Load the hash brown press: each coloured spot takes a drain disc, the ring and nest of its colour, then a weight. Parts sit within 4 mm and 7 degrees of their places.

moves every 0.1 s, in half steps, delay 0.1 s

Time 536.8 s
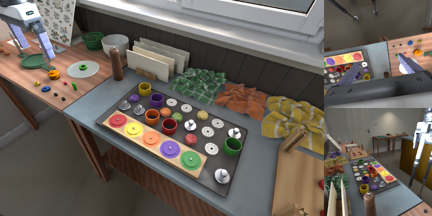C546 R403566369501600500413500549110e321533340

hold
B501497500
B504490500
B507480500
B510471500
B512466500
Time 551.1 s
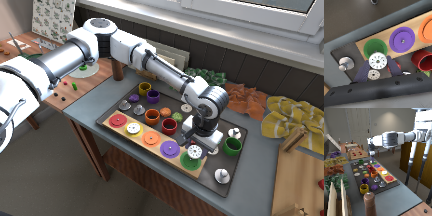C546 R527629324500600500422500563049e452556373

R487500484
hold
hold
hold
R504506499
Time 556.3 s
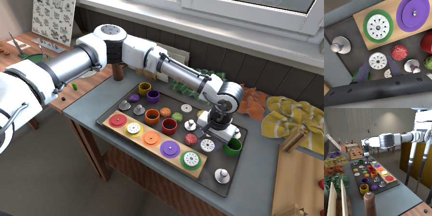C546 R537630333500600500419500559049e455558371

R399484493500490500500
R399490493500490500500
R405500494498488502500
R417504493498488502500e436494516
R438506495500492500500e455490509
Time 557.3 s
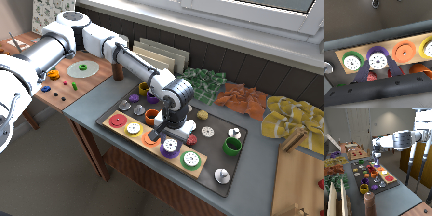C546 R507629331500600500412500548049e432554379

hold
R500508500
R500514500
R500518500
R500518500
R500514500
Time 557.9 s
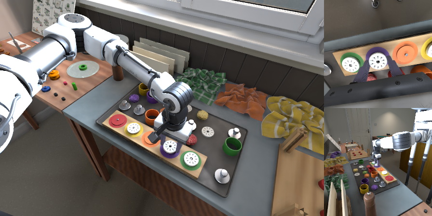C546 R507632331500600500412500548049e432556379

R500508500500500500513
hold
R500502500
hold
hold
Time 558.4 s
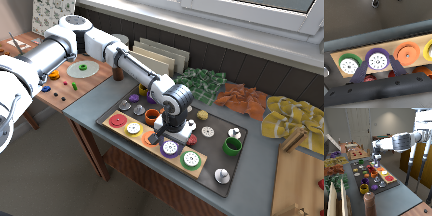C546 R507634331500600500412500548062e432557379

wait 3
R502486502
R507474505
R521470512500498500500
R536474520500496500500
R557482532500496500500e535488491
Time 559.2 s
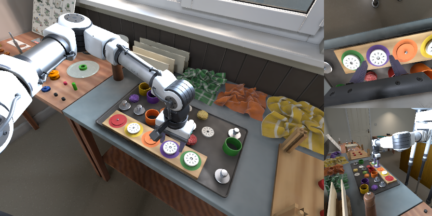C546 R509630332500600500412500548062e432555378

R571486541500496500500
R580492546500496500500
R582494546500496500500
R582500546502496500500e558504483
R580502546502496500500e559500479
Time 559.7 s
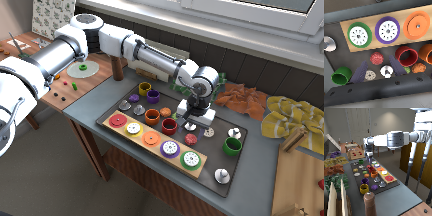C546 R529626344500600499410500544062e447555375

R573504543502496500500
R566506536500496500500
R548500528502496498500
R530502517502496498500
R514502508
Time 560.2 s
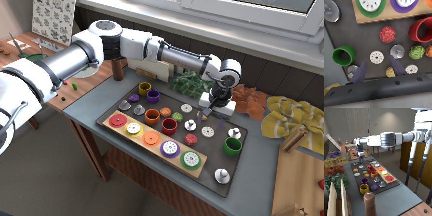C546 R544627352499600499409500541062e457557371

hold
hold
hold
R498514502
R498532502e502510498
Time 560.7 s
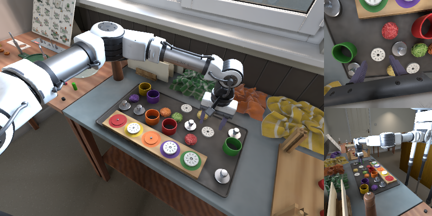C546 R546628353500600500409500541062e458558370

R498544500e506518497
R500544498e504518497
R500540498
R500526502500500500485
R500514500
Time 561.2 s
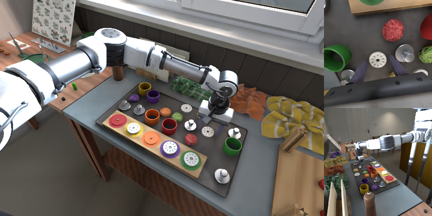C546 R546638353500600500409500540062e458562369

R500506500
R500502500
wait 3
R500500500500500500497
hold
hold
R500482500
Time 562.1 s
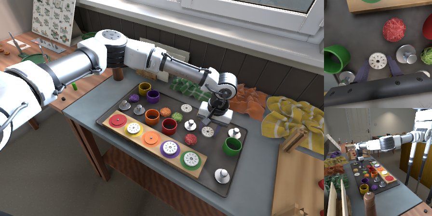C546 R546638353500600500409500540049e458563369

R498462500
R489448498
R475448495
R451456489e455468523
R428464485e438466526
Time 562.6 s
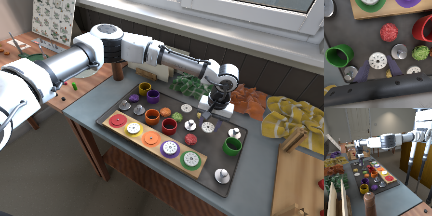C546 R543629353500600500409500540049e455558371

R409476481e422472529
R398488479
R394498477498500500500
R394504477
R394508477e413492512
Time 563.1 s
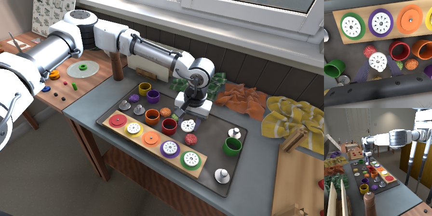C546 R521624348501600501409500541049e436553378

R396512477e416492508
R402516478e418498505
R415516482e429502501
R438518485e447506500
R462514491e469502498
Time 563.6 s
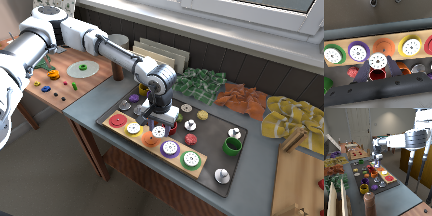C546 R495627343501600501409500541049e414552380

R483508495
R494502499
hold
hold
R500508502
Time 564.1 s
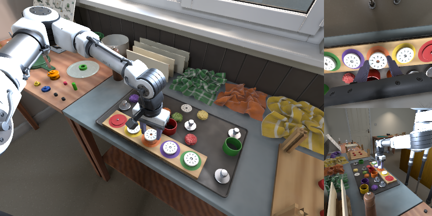C546 R490629342500600500409500541049e409552380

R500516502
R500520500e504504501
R500518500
R500512500
R500510500500500500513
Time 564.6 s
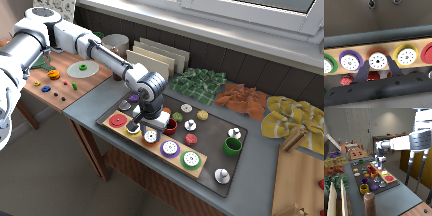C546 R490633342500600500409500541049e410554380

hold
hold
hold
hold
hold
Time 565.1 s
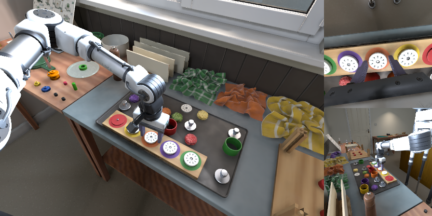C546 R490634342500600500409500541062e410554380

hold
hold
R508480509
R518460521
R534458540
R549472556e524484499
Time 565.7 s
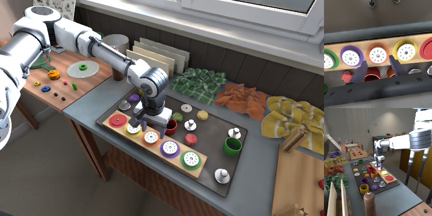C546 R493628346500600500409500541062e411551380

R562482572
R568488579
R571494582e547504499
R571502582e551506499
R573504584e560512497
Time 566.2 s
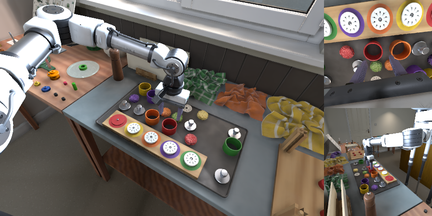C546 R511625366500600499409500541062e422551380

R571506582e562512494
R566510577
R555510567502500500500
R542506549
R526506530
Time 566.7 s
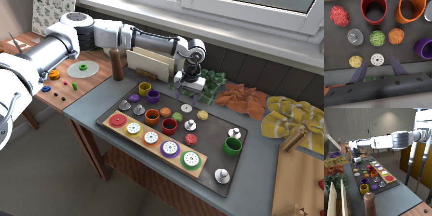C546 R525626383500600499409500541062e434555378

R513504514
hold
hold
hold
R500516500
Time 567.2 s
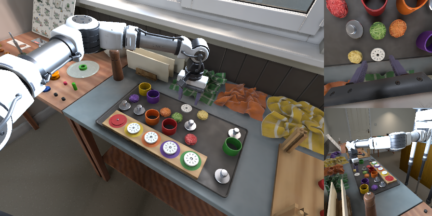C546 R528627386500600500409500541062e438556377

R500532500
R500544500e508518499
R500546500e508518499
R500538498e504516497
R500526498500500500485
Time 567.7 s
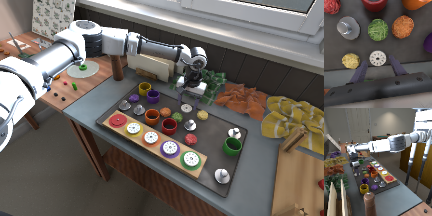C546 R528637386500600500409500541062e439561377

R500512500
R500510500
R500502502
hold
hold
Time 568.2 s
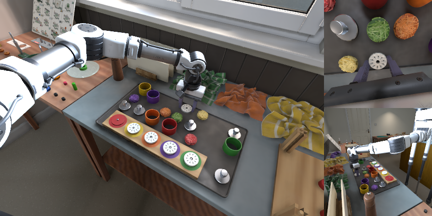C546 R528639386500600500409500541049e439562377

hold
R500500500500500500497
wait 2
R498486498
R491474498
R474464493
R452462485
R426464477e423470515
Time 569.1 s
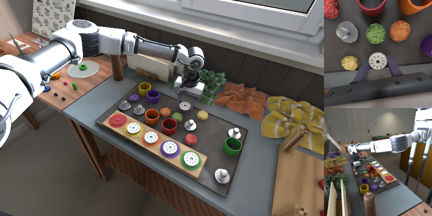C546 R522632384500600500409500541049e433558378

R407470471
R396476467e400472507
R396480467498500500500e398474501
R394488465e399482495
R394494465e400488488
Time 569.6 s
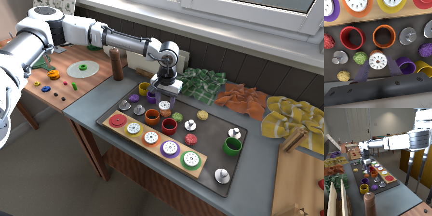C546 R499626377500600500409500541049e413552380

R394502465e401488482
R394504467e396486475
R394504467
R396508465498500500500
R404510467
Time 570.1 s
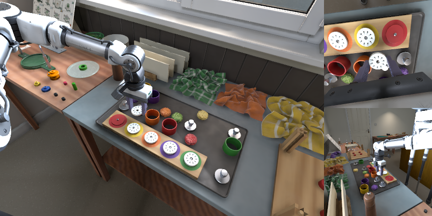C546 R469627367500600500409500541049e381549372

R416510473
R439508481e441492468
R461508487e468492480
hold
R496502499
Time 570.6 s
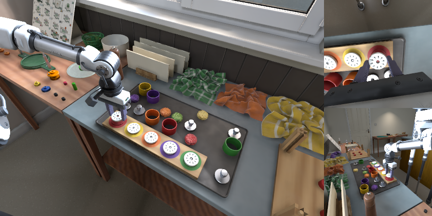C546 R455630363500600500409500541049e367548365

hold
hold
R498508502
R498516502
R498520502
R500518500
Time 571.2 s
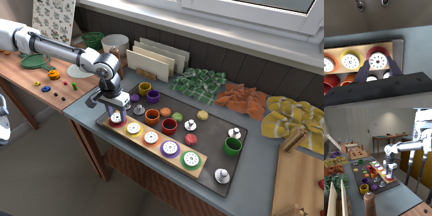C546 R455632363500600500409500541049e367549365

R500514500
R500508500500500500513
R500504500
hold
hold
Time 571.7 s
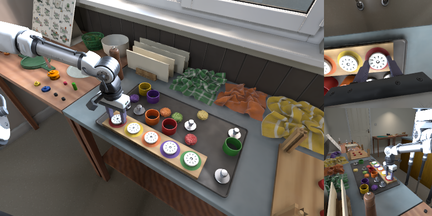C546 R454634363500600500409500541060e368550366

hold
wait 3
R501492504
R504482509500498500500
R513476526500492500500
R523476547500486500508e518488511
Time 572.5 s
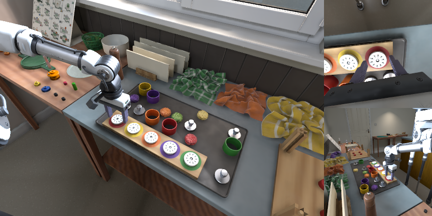C546 R455633364500600500408500540062e368550365

R534476573500484500500e534490518
R542480594500484500500e541492523
R548486603500482500500
R549490607502482500500
R551496606502482500500
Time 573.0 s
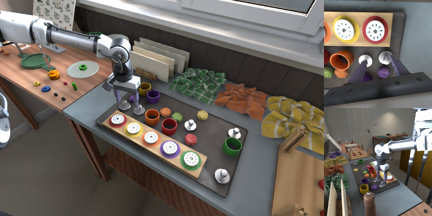C546 R465627386500600499403500525070e379549372

R548500605502484500500e566510526
R545504595500484502500e568508524
R538504584502484502500e561510519
R530506561502486500500e543514512
R518506539502488500500e528508507
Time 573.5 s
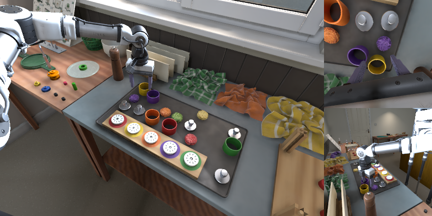C546 R477626410500600499401500511070e395552377

R508504519
hold
hold
hold
hold
